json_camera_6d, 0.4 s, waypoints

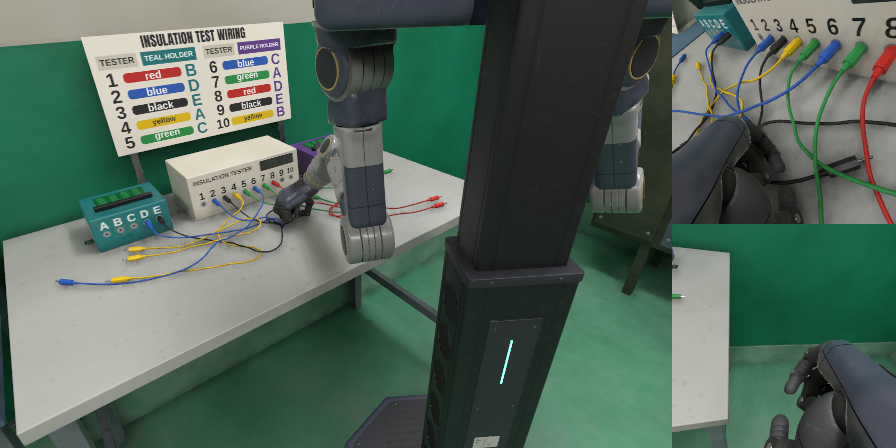R 564 -223 1111, -37 83 41, -14 -49 86, 12, tips 17 28 106, 17 66 108, 6 43 74, -10 40 66, -21 39 59. L -114 -15 1106, -1 75 66, 99 -11 13, 6, tips 18 -32 106, 18 -63 108, 6 -43 74, -10 -40 66, -21 -39 59. Base. Camera 532, -3 -87 -50
{"right": {"position": [0.564, -0.223, 1.111], "rotation": [-0.917, -0.261, -0.301, -0.143, -0.487, 0.861], "gripper": 0.012, "thumb": [0.017, 0.028, 0.106], "index": [0.017, 0.066, 0.108], "middle": [0.006, 0.043, 0.074], "ring": [-0.010, 0.040, 0.066], "little": [-0.021, 0.039, 0.059]}, "left": {"position": [-0.114, -0.015, 1.106], "rotation": [-0.168, -0.653, 0.739, 0.986, -0.107, 0.129], "gripper": 0.006, "thumb": [0.018, -0.032, 0.106], "index": [0.018, -0.063, 0.108], "middle": [0.006, -0.043, 0.074], "ring": [-0.010, -0.040, 0.066], "little": [-0.021, -0.039, 0.059]}, "base": [0.000, 0.000, 0.000]}

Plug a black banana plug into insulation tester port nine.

{"right": {"position": [0.565, -0.223, 1.111], "rotation": [-0.917, -0.261, -0.300, -0.143, -0.488, 0.861], "gripper": 0.012, "thumb": [0.017, 0.028, 0.106], "index": [0.017, 0.066, 0.108], "middle": [0.006, 0.044, 0.073], "ring": [-0.010, 0.040, 0.066], "little": [-0.021, 0.039, 0.059]}, "left": {"position": [-0.115, -0.012, 1.108], "rotation": [-0.167, -0.654, 0.738, 0.986, -0.107, 0.129], "gripper": 0.007, "thumb": [0.017, -0.031, 0.107], "index": [0.018, -0.063, 0.108], "middle": [0.006, -0.043, 0.075], "ring": [-0.010, -0.040, 0.066], "little": [-0.021, -0.039, 0.059]}, "base": [0.000, 0.000, 0.000]}
